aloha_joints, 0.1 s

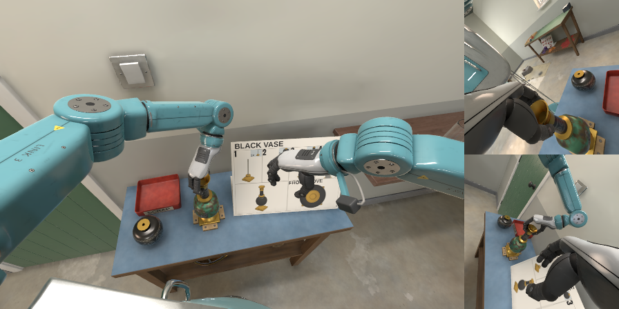R joints 72 47 -80 126 -117 59 -159, 380 -78 1085, 0 0 -100, 51 86 0, 45, tips 15 16 124, 24 77 125, 7 77 125. L joints 80 14 -104 58 109 -101 -147, 426 153 972, -1 0 -100, 98 -20 -1, 26, tips 15 -26 124, 23 -67 125, 6 -66 125. Torso joints 440. Base. Camera 108 12 1494, 65 10 -76, 15 -99 0
[1.390, 0.239, -1.814, 1.012, 1.896, -1.758, -2.572, 0.27, 0.015, -0.026, 0.124, 0.023, -0.067, 0.125, 0.006, -0.066, 0.125, 1.265, 0.819, -1.397, 2.199, -2.036, 1.027, -2.773, 0.47, 0.015, 0.016, 0.124, 0.024, 0.077, 0.125, 0.007, 0.077, 0.125, 0.440, 0.000, 0.000, 0.000]

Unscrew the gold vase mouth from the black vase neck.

[1.384, 0.269, -1.791, 1.028, 1.918, -1.731, -2.491, 0.12, 0.019, -0.058, 0.111, 0.021, -0.047, 0.119, 0.005, -0.048, 0.117, 1.265, 0.818, -1.398, 2.200, -2.037, 1.028, -2.771, 0.48, 0.015, 0.016, 0.124, 0.024, 0.077, 0.125, 0.007, 0.076, 0.125, 0.440, 0.000, 0.000, 0.000]
